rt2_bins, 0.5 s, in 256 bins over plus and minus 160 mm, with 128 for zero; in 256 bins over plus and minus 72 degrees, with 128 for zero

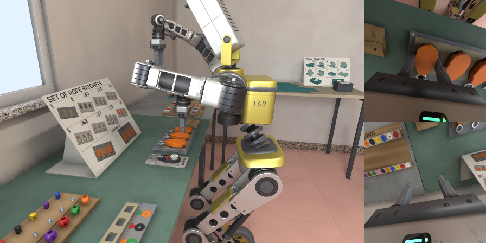R 389 -329 314, 0 0 -100, 9 100 0, 62. L 233 -105 32, 1 0 -100, 8 100 0, 49. Base. Camera 104 984 425, 12 -94 -31, -99 -12 0

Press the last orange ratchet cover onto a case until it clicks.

0 128 128 128 128 128 128 111 129 128 134 128 129 128 164 128 128 128
